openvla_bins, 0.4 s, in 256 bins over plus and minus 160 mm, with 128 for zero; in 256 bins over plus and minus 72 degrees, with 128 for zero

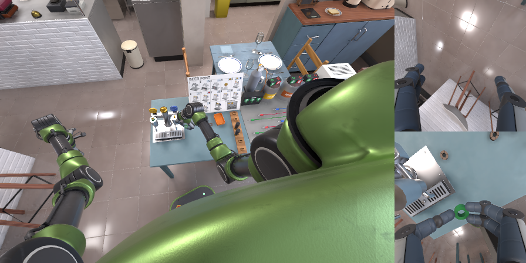R -74 -31 972, 3 46 89, 95 27 -17, 17, tips 0 -17 129, 12 16 130, -12 17 131. L -689 60 834, -35 10 93, 36 93 3, 126, tips 0 75 145, 12 -74 147, -12 -74 147. Base. Head -27 63. Camera 1816, 0 -45 -89

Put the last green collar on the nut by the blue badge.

83 81 120 128 135 142 4 128 128 128 128 128 128 128 128 128 128 128 128 128 128 128 255 128 128 128 128 128 128 128 128 128 128 128 128 128 128
